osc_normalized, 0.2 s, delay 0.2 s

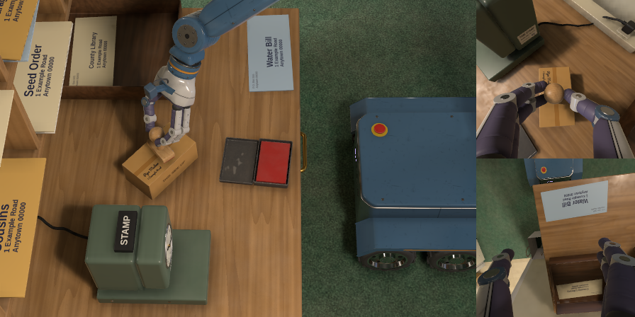R 628 -38 202, -1 1 -100, 5 100 1, 126, tips 0 -75 146, 12 74 147, -12 74 147. L 763 354 133, 38 38 -84, 70 -71 -1, 22, tips 0 20 145, 12 -20 146, -12 -19 146. Camera 529 1222 1435, 5 -53 -85, -100 -3 -3

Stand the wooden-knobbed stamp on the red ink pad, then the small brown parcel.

[0.000, 0.000, 0.000, 0.000, 0.000, 0.000, -1.00, 0.000, 0.000, 0.000, 0.000, 0.000, 0.000, 0.000, 0.000, 0.000, 0.007, 0.002, 0.006, 0.000, 0.000, 0.000, 0.88, 0.000, 0.000, 0.000, 0.000, 0.000, 0.000, 0.000, 0.000, 0.000]
